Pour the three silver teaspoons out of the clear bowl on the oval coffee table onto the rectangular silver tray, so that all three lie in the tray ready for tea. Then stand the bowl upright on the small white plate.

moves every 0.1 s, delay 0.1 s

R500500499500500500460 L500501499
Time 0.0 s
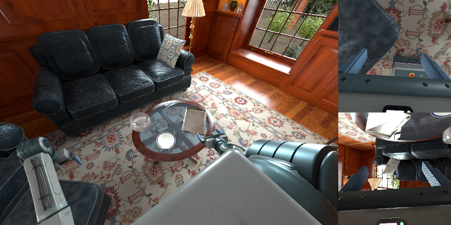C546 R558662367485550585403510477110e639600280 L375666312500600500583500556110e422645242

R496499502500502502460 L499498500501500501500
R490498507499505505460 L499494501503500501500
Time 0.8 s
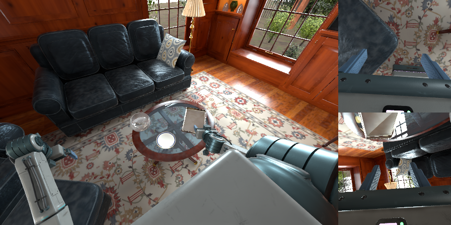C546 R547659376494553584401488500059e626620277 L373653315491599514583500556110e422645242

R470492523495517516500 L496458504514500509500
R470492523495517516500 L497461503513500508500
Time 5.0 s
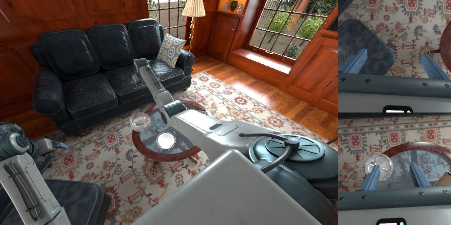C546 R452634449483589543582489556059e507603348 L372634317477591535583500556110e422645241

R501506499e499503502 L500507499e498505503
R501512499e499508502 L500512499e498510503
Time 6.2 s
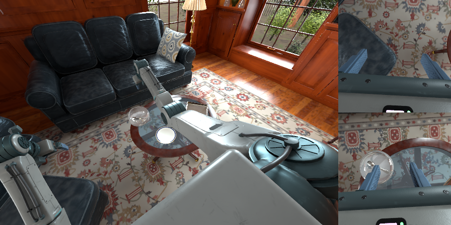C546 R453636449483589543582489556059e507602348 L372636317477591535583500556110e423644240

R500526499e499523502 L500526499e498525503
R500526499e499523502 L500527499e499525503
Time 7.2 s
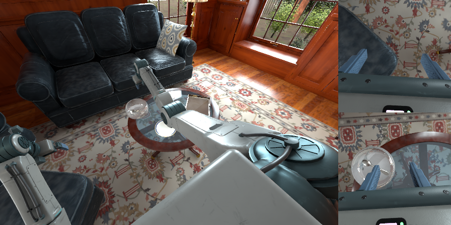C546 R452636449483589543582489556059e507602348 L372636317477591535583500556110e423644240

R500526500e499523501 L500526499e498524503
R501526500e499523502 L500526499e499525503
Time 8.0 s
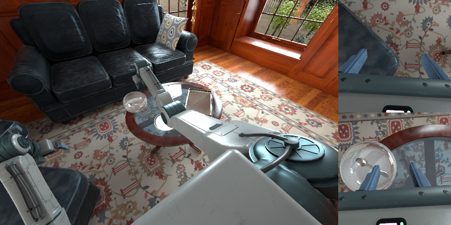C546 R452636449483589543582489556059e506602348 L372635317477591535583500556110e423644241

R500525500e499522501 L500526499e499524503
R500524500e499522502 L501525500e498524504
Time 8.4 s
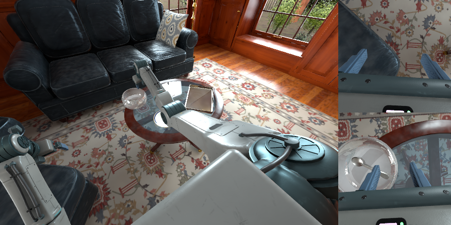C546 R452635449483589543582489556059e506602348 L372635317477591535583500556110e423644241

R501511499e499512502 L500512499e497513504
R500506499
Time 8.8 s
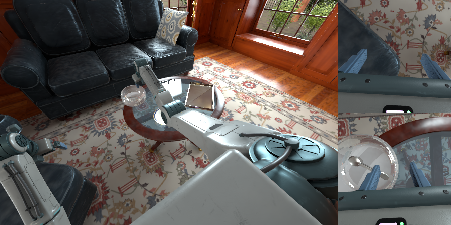C546 R452634449483589543582489556059e506603348 L372634317477591535583500556110e422645241

hold
R499514506501497501483
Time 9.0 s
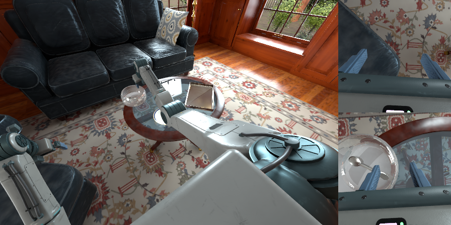C546 R452634449483589543582489556059e506603348 L372634317477591535583500556110e422645241

R497527512502495502500
R497537513502495502500
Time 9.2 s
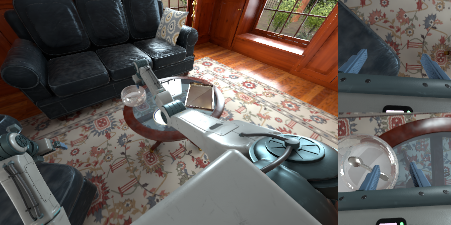C546 R452636450482588543581489557059e506602348 L372634317477591535583500556110e422645241

R497539510
R497534506
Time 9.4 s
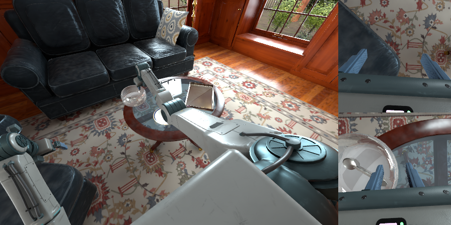C546 R451643453479588543580490559042e507601349 L372634317477591535583500556110e422645241

R498526504
R499517502
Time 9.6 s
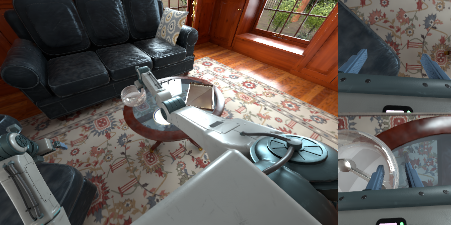C546 R451648454479588543580490560042e506599350 L372634317477591535583500556110e422645241

R500510500
R500505500
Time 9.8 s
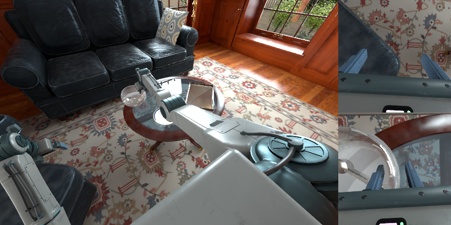C546 R451651454479588543580490560042e506597351 L372634317477591535583500556110e422645241

hold
hold
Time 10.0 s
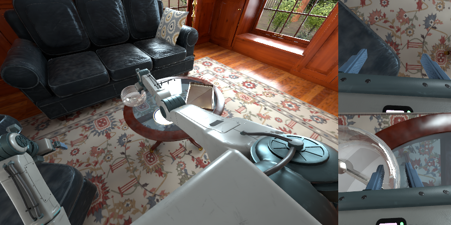C546 R451652454479587544580490560042e506597351 L372634317477591535583500556110e422645241

R500500499500500500460
R500500499500500500460
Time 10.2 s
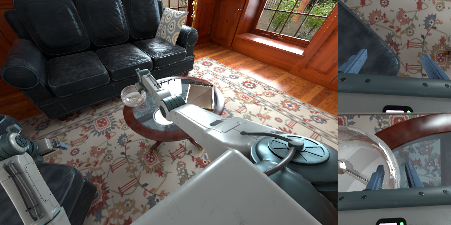C546 R451652455479587544580490560042e505596351 L372634317477591535583500556110e422645241

R500500499500500500460
hold
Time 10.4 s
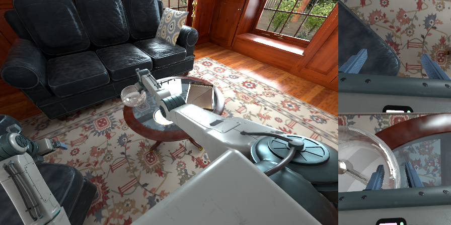C546 R450652454479587544580490560042e505596351 L372634317477591535583500556110e422645241

hold
R501500499500500500470
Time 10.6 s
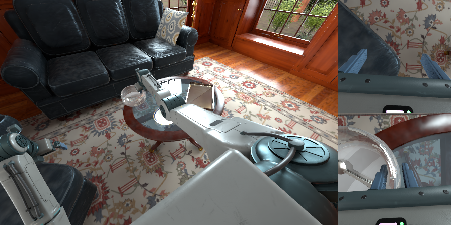C546 R450652455479587544580490560030e505596351 L372634317477591535583500556110e422645241

hold
hold
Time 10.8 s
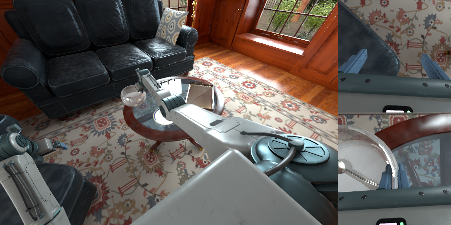C546 R451652455479587544579489560009e505596351 L372634317477591535583500556110e422645241

hold
hold
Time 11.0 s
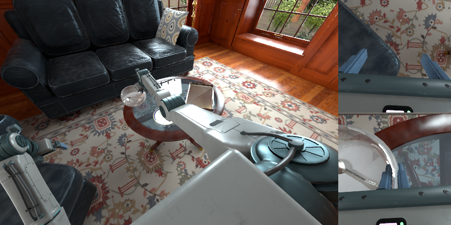C546 R451652455480587544579488560009e505596351 L372634317477591535583500556110e422645241

R500500498499500502500
hold
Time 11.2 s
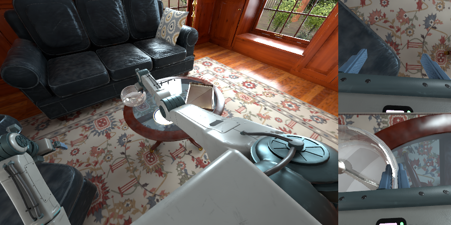C546 R451652455480587544579488560009e505596351 L372634317477591535583500556110e422645241

hold
hold
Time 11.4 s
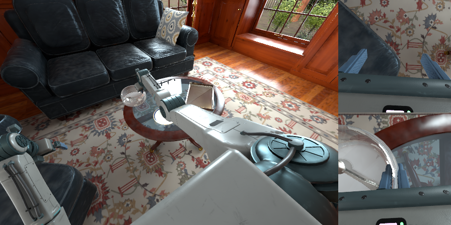C546 R451652455480587544579488560009e505597351 L372634317477591535583500556110e422645241

R500494498
R500487498
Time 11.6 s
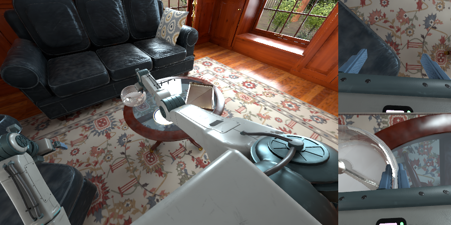C546 R451652454480587544579488560009e505597351 L372634317477591535583500556110e422645241

R500476499
R499465500
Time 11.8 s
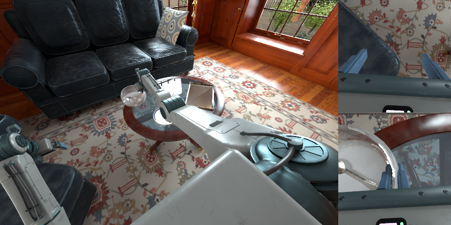C546 R451651454480588544579488560009e506598350 L372634316477591535583500556110e422645241

R500461499
R500466499
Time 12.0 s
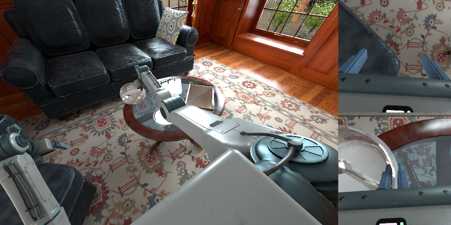C546 R451645454480587544579488560009e506598350 L372634316477591535583500556110e422645241

R500477499
R500488499
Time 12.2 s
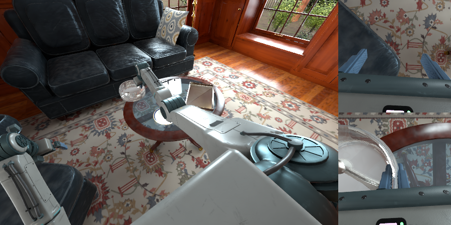C546 R451640454480587544579488560009e506598350 L372634316477591535583500556110e422645241

hold
hold
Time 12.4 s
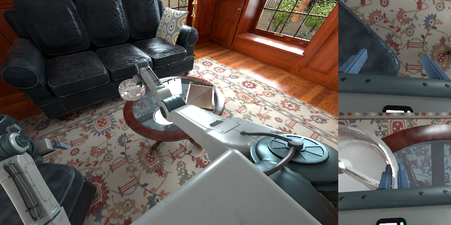C546 R451639454480587544579488560009e506597351 L372634316477591535583500556110e422645241

hold
R500497498499500503500
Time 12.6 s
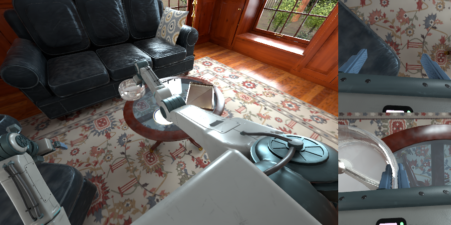C546 R451639454480587544579488560009e506597350 L372634316477591535583500556110e422645241

R507495500499500502500
R520493504500500500500
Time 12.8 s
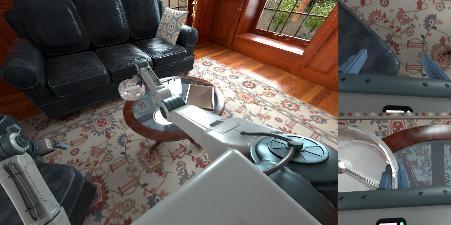C546 R451638454479587544580489560009e506597350 L372634316477591535583500556110e422645241

R537489509502499498500
R552486513504499496500
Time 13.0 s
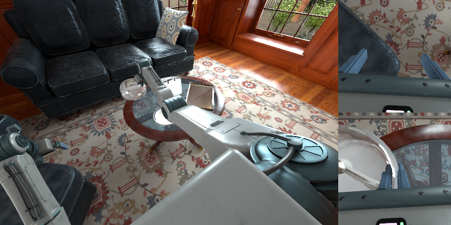C546 R454637455480587545579487560009e507598351 L372634316477591535583500556110e422645241

R562484515506498494500
R566482517507498493500
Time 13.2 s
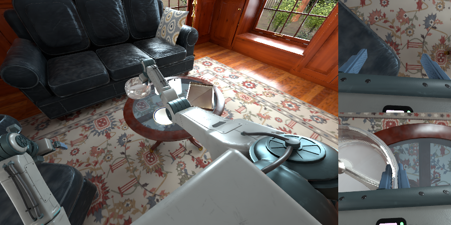C546 R464635458483586547578483560009e512601351 L372634316477591535583500556110e422645241

R567481517507498493500
R567481517507499493500
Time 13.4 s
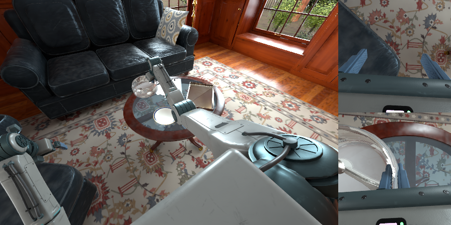C546 R472634460485585550576478560009e518604352 L372634316477591535583500556110e422645241

R567481517508499493500
R567482516508499492500
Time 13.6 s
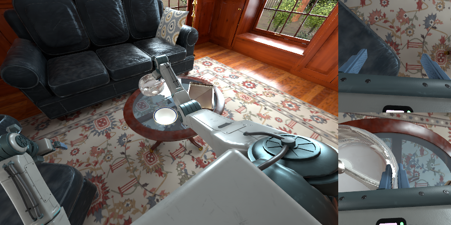C546 R487630464490583555574470560009e525607353 L372634316477591535583500556110e422645241

R567482516509498492500
R566481516509498491500
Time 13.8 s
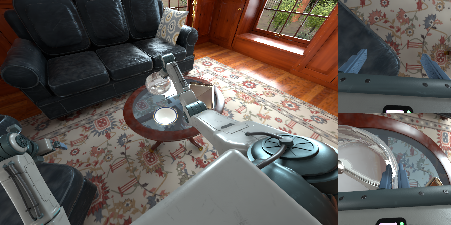C546 R498627467494580559572462559009e531608353 L372634316477591535583500556110e422645241

R567481516510498491500
R567480515510498490500
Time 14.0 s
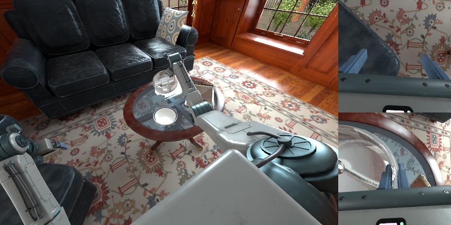C546 R510625471498577564568454557009e539609354 L372634316477591535583500556110e422645241

R567480514511498490500
R567480514511498489500
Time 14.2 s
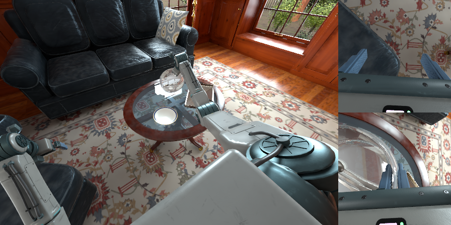C546 R521622474502573569564446555009e546610354 L372634316477591535583500556110e422645241

R567480513512498488500
R568480513514498487500
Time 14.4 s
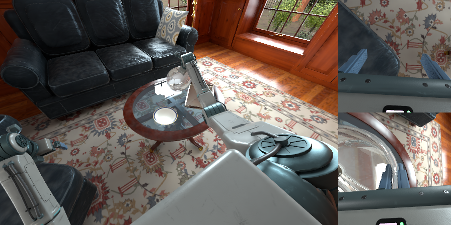C546 R533619476506567574559438551009e553611353 L372634316477591535583500556110e422645241

R566481511515498487500
R563482510516498486500
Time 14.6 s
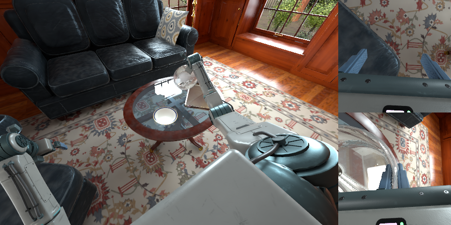C546 R545616479510559580553429546009e561611352 L372634316477591535583500556110e422645241

R557482507516497485500
R551484505517497485500
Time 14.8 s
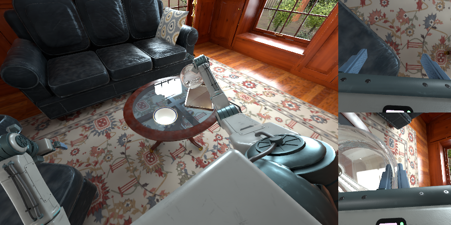C546 R555613481514550585546420539009e569611350 L372634316477591535583500556110e422645241

R543486502517498485500
R536488500517498485500
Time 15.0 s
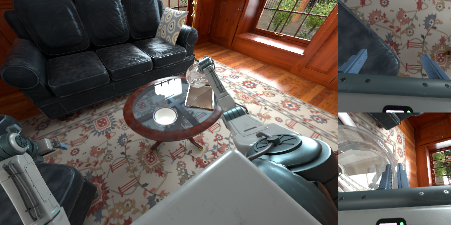C546 R564611482516539590537413531009e576612348 L372634316477591535583500556110e421645241

R528489497517498485500
R521490495517498485500
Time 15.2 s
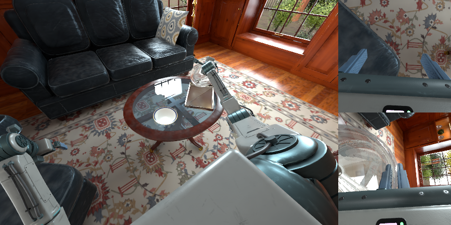C546 R570609483519528594529407522009e581613345 L371634316477591535583500556110e421645241

R513491492518499485500
R505493490518499485500
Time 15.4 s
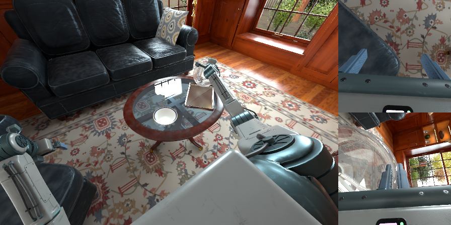C546 R574608482520516597520403512009e585614343 L371634316477591535583500556110e421645241

R496496486518499485500
R489498482518498485500
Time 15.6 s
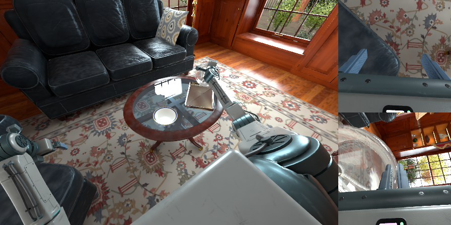C546 R575607481520503598511401501009e586616340 L371634316477591535583500556110e421645241

R484498478518498485500
R480497475518499485500
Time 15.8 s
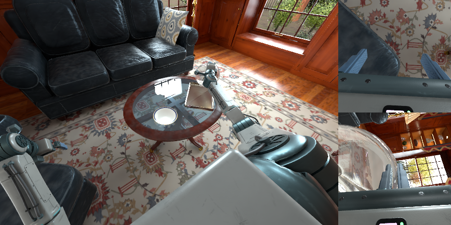C546 R573607478519491598502400491009e587619338 L371634316477591535583500556110e421645241

R478498474517499484500
R476499475516500482500
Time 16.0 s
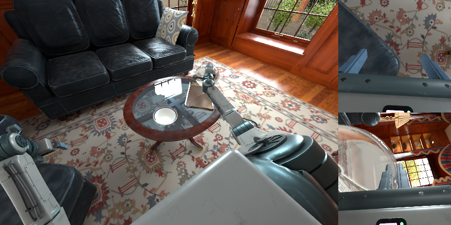C546 R569607474517480596494402481009e587622335 L371634316477591535583500556110e421645241

R476500478513501480500
R476501482511502478500
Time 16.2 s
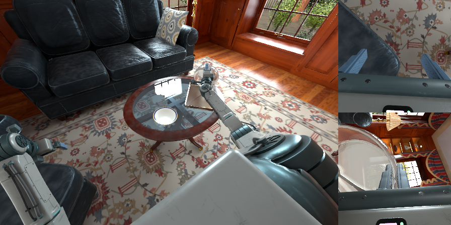C546 R565608470515470594483405472009e586625332 L371634316477591535583500556110e421645241

R477502486508504478500
R478504491504506477500
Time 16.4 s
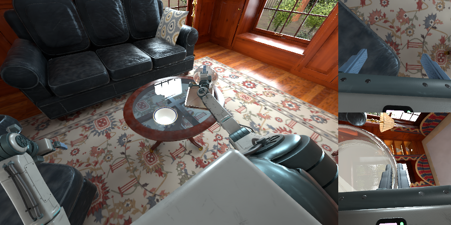C546 R561609467512463592471410467009e584628330 L371634316477591535583500556110e421645241

R479505495501508478500
R481505498499509478500
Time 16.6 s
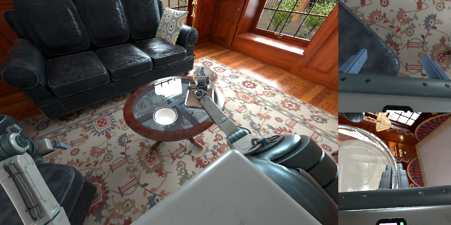C546 R558610465510460591458415468009e581629329 L371634316477591535583500556110e421645241

R483506501498510479500
R485507503496510479500
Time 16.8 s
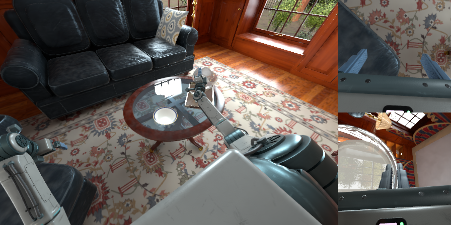C546 R555611465511460591446421472009e579631329 L371634317477591535583500556110e422645241

R486507505495511479500
R488507506494512480500
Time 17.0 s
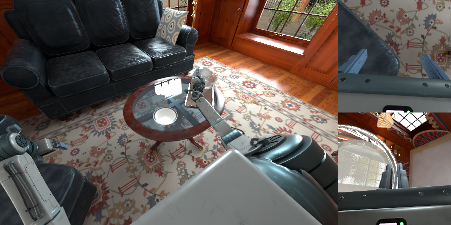C546 R552613466512461592435427478009e575631330 L372634316477591535583500556110e422645241

R490507508494513481500
R491508509493513481500
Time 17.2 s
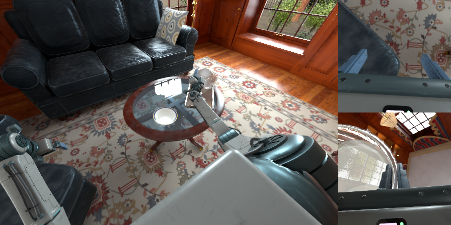C546 R551614467514463592428433484009e572632331 L371634317477591535583500556110e422645241

R493509509492513482500
R495509510491513482500
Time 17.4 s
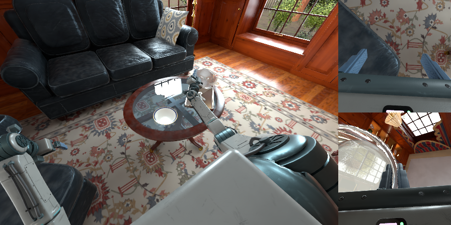C546 R549617469519466592419442495009e568632332 L372634316477591535583500556110e422645241

R497509511491513482500
R498509511491514482500
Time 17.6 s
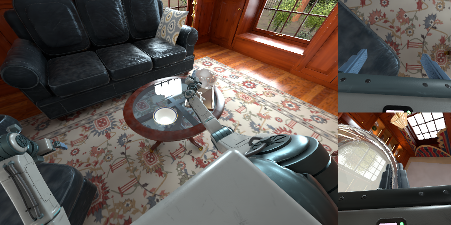C546 R548619471523469592413450505009e564631334 L372634316477591535583500556110e422645241

R499510512490514483500
R501510512489514484500
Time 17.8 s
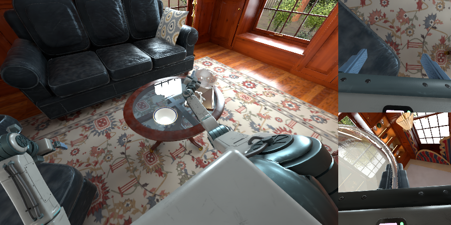C546 R548621473528472592410460515009e560630336 L372634316477591535583500556110e422645241

R502508511489514484500
R503507509490513485500
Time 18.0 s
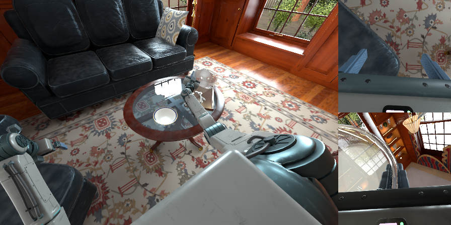C546 R548623475533476591408469525009e556628338 L372634316477591535583500556110e422645241

R503504508492510488500
R502503506494508490500
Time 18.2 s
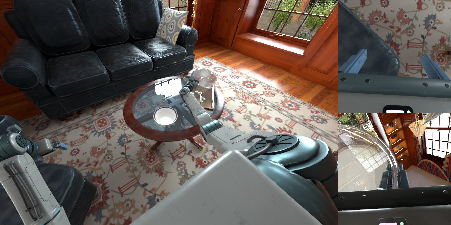C546 R549624477538477590408476532009e553626341 L372634316477591535583500556110e422645241

R501501504495505493500
R501499501497503495500
